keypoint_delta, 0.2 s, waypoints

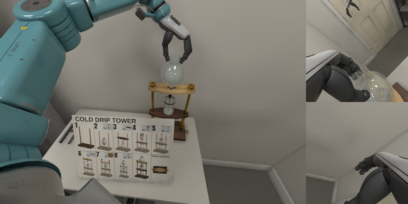R 706 255 107, 0 100 0, 55 0 84, 86, tips 15 -4 124, 24 97 126, 6 97 125. L 82 197 464, 0 100 0, -98 0 21, 36, tips 16 -21 124, 24 -72 125, 6 -72 125. Base. Head 33 42. Camera 652, 0 67 74, 100 0 0

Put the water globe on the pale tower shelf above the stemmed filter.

R500500500497500496502500503t500499500i500501500m500500500 L500505500514500497486500503t502480495i499511498m500510497 E499500
